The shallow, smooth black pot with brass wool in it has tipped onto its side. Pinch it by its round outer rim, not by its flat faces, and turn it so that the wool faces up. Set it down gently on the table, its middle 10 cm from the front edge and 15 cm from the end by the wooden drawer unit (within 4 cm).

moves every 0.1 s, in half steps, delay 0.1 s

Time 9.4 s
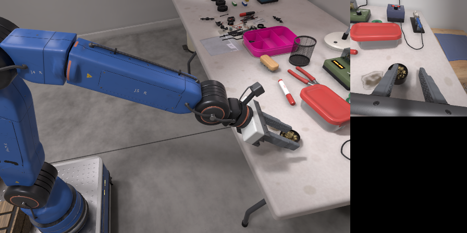C546 R571643360582557499499500400053

R486492515500498510500
R476490525500496517500
R470490530499496523500
R471492528499496523500
R479496523499498516500
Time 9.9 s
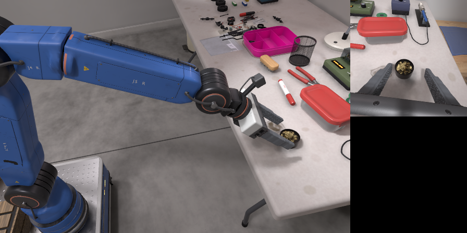C546 R566642365574567501501500400088

hold
R494496505500500503500
hold
hold
R508502501
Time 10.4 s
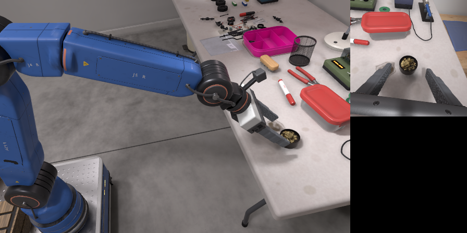C546 R564642367571571501502500400088

R517508503
R530520503
R534526502
R536532501500498500500
R531530502
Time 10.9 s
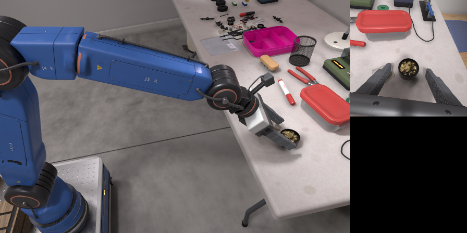C546 R570648367570571501502500400088

R521520502
R510512503502500499466
R503500500
hold
R501498502
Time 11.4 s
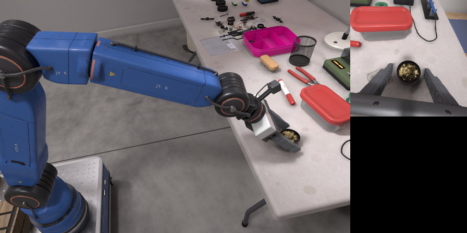C546 R575652367571571502503501400064

R500496503
hold
R498496501498500501496
hold
hold
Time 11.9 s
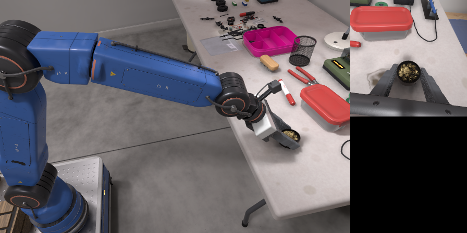C546 R575652367570571502503500400057

R496482498
R495464494500502500500
R491442477500504500500
R487434458499506498500
R481454437499508498500
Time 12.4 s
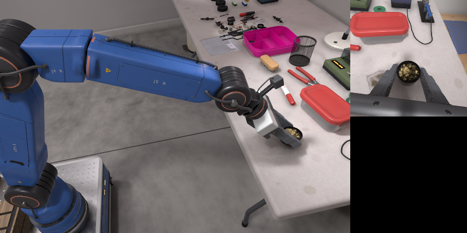C546 R574645364570571501501500400057

R478488429500510500500
R482522441500508500500
R487534462500506500500
R494532482
R495520494
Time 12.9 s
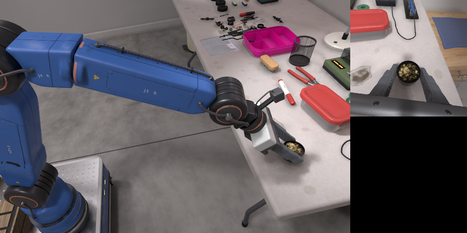C546 R570647350570571497495500400057

R497506500
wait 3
R498494501
R498496501
R498500501
R498504501
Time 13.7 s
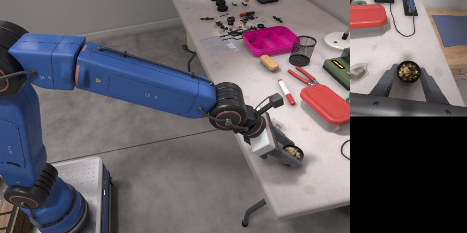C546 R570649350570571496495500400057

R498506501
R498506501
R498506501
R497504502
R497504502
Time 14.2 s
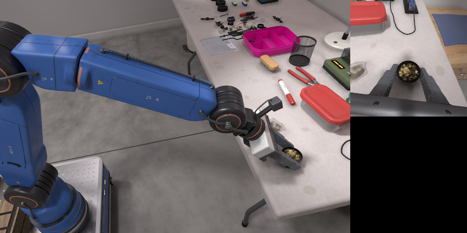C546 R570652350570571496495500400057

R498494501
hold
hold
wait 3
R498496501499500498531
hold
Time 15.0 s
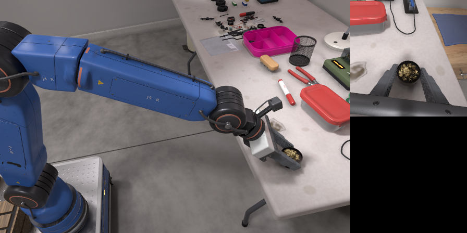C546 R570652350570571496495500400057

hold
hold
hold
hold
hold
R496488501
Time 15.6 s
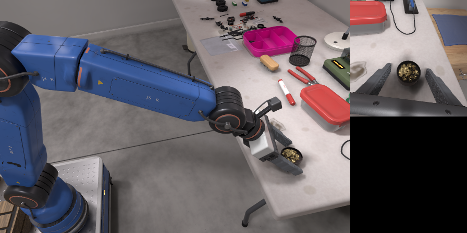C546 R570652350571571496495500400088

R491476501
R484454502
R475432503
R465420503
R458420503
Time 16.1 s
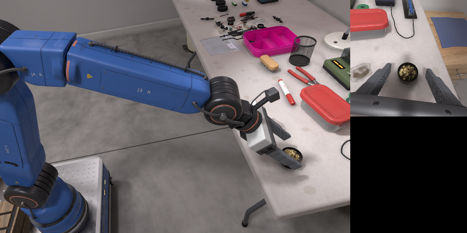C546 R567643350571571496495500400088

R461434504
R471452504
R482474503
hold
hold
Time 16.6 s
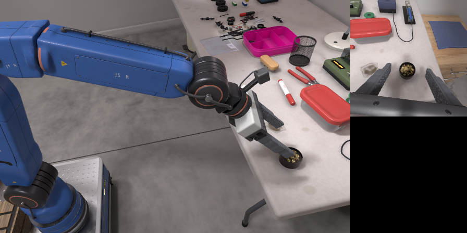C546 R560631350571571496495500400088

hold
R498494501
hold
hold
hold
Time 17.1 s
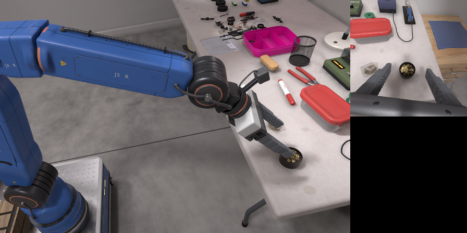C546 R560631350571571496495500400088

hold
hold
hold
hold
hold
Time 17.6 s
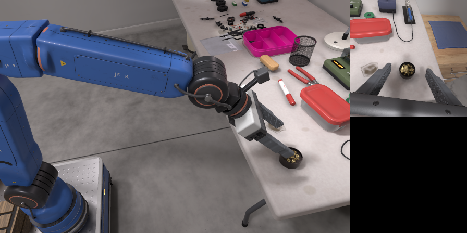C546 R560631350571571496495500400088

done
